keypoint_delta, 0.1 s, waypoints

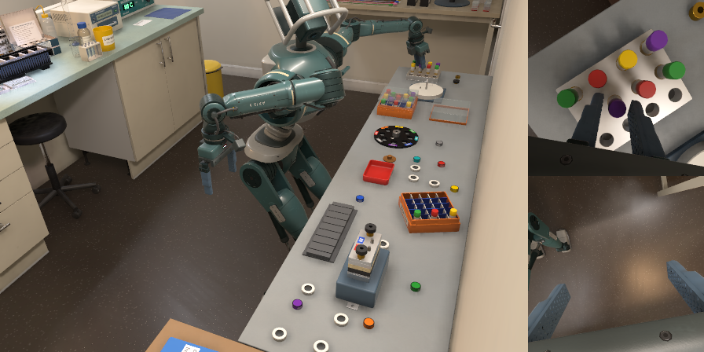R -153 723 1096, 0 100 0, -47 0 -88, 110. L 698 853 2196, 30 95 11, 35 0 -94, 29. Base. Camera 915, -3 55 84, 100 5 0

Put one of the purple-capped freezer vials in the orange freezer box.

R500500500 L500500500495500514505500486 B500499499
